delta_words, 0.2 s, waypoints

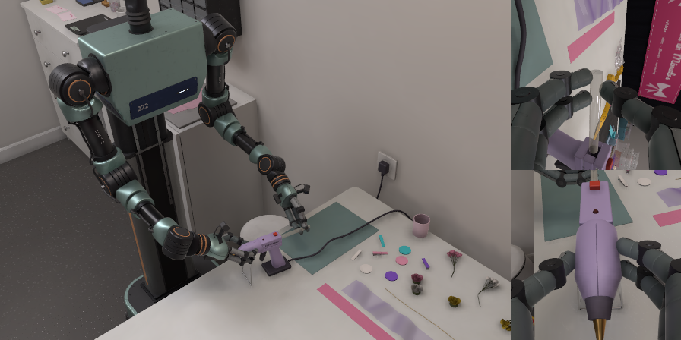R -89 1169 1198, 78 50 37, 43 0 -90, 34, tips 0 -25 145, 12 26 146, -12 27 146. L 79 1169 1282, 38 40 -83, 15 -91 -38, 6, tips 0 12 145, 12 -11 146, -12 -11 147. Camera 2030, -3 59 80, 100 6 0

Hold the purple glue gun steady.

R right 0 tipaway 0 close 15t500512497i500491498m500491498 L left 3 near 2 close 6t500488495i500509497m500509497
